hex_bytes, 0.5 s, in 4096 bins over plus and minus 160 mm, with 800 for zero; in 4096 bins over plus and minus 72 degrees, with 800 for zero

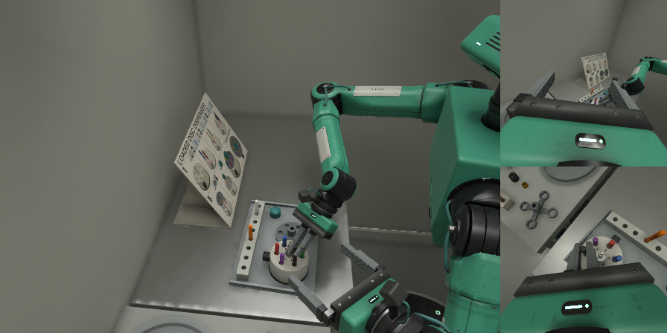R 102 847 685, -54 73 -43, -62 0 78, 11. L 109 560 418, -58 7 81, 82 3 58, 110. Base. Camera 1777, -2 63 78, 100 2 0

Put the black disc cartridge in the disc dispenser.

7228028ED800800800EBE800800800800800800000800800800
